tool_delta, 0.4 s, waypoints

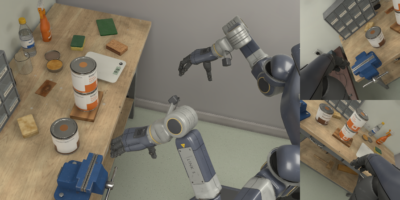R 255 894 928, 0 100 0, -98 0 20, 96, tips 15 -12 123, 21 106 124, 4 106 125, -13 107 122, -28 104 102. L 23 847 535, 0 100 0, 98 0 -20, 96, tips 15 12 123, 21 -106 124, 4 -106 125, -13 -107 122, -28 -104 102. Camera 1169, 6 75 66, 100 -8 0

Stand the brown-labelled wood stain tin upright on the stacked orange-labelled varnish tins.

R500500570 L500500571
